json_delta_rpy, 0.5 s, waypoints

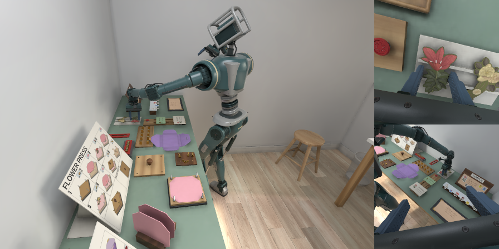R 337 -141 432, 11 87 -47, 92 9 39, 110. L 510 435 22, -1 1 -100, 64 77 0, 49. Base. Camera -647 1142 754, 57 -65 -51, -73 -68 5

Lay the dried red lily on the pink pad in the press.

{"right": {"position": {"x": 0.3, "y": -0.1, "z": 0.3}}, "left": {"position": {"x": -4.9, "y": -3.7, "z": 36.7}, "rotation": {"roll": 0.0, "pitch": -0.1, "yaw": -5.2}}, "base": {"forward": 0.3, "left": -0.3, "turn_left": 0.0}}
